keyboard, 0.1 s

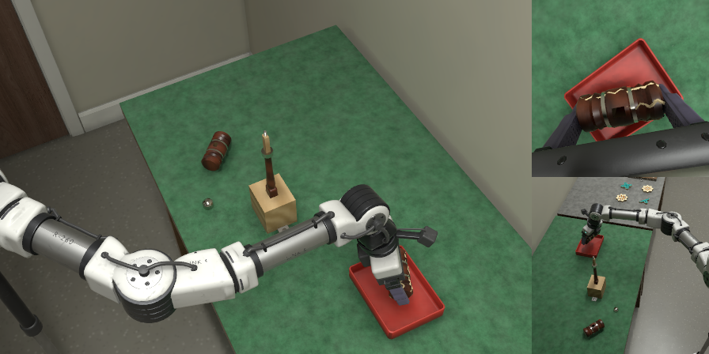R 160 1114 669, 31 95 1, 3 0 -100, 91. Camera 1189, -6 77 64, 100 8 0

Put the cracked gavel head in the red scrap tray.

> f6 x10
